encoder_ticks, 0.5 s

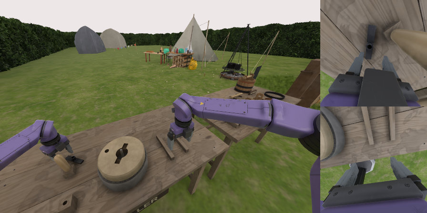R joints 130 32 61 101 93 95 3, 478 -108 194, 1 0 -100, 43 -90 0, 94. L joints 89 73 87 77 58 104 42, 517 523 57, 0 1 -100, -94 33 0, 56. Torso joints 676. Base. Camera 140 -2 614, 85 -3 -53, -4 -100 0
3526,2409,2744,3199,3105,3131,2088,94,3063,2879,3035,2925,2703,3234,2528,56,676,0,0,2048

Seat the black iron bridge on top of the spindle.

3526,2408,2744,3198,3105,3131,2087,94,3050,2839,3041,2823,2790,3267,2458,56,676,0,0,2048
